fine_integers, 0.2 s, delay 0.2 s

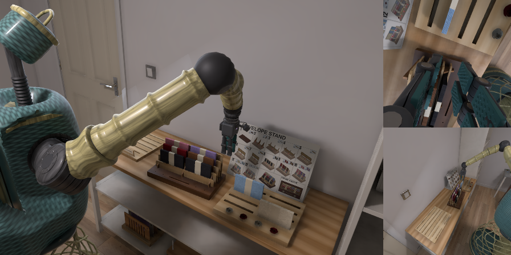R 789 -255 1038, 0 0 -100, -95 -30 0, 26. Base. Camera -136 -992 1744, 61 65 -45, 74 -67 3
78929,-25451,103826,-25337,18537,7,2607,0,0,0

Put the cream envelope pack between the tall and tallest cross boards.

78975,-35019,101726,-25145,18811,3,2609,-4,1,-1
